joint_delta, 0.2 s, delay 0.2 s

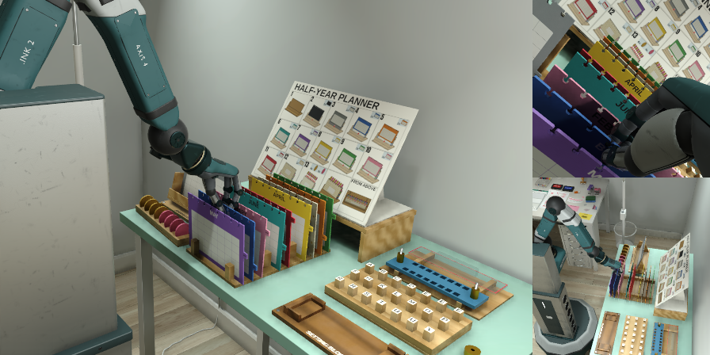R joints 91 20 137 -23 0, 66 -468 144, 0 -16 -99, -2 -99 16, 0, tips 15 39 125, 21 53 126, 4 53 126. Torso joints 674. Base. Camera -792 164 603, 71 -62 -34, -64 -76 5

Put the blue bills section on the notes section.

R500494500506500500t505537479i497474486m501487492
